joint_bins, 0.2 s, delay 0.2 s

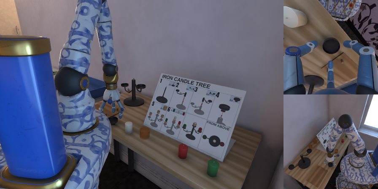R joints 13 23 1 145 -3 12 -80, 333 -75 61, 0 1 -100, 34 94 1, 77, tips 0 -46 146, 40 23 146, -40 23 147. Torso joints 583. Base. Camera -481 -322 511, 92 10 -37, 11 -99 1

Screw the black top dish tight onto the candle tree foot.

128 128 128 128 128 128 128 138 128 128 128 128 128 128 128 128 128 128 128 128 128
